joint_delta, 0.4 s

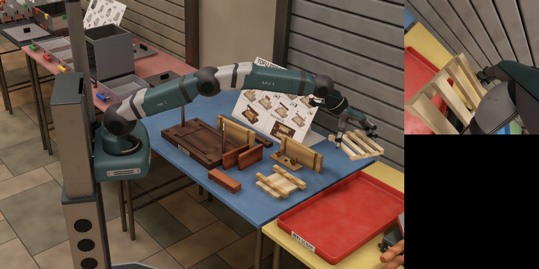R joints 15 57 39 41 -32, 823 -213 1092, 7 -35 -93, 99 17 2, 96, tips 15 -17 120, 21 111 121, 4 110 123. Torso joints 653. Base. Camera 98 -1538 1965, 14 85 -51, 99 -16 -1

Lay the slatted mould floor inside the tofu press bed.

R501497504498499500t500511503i500489504m500494501 B482502363
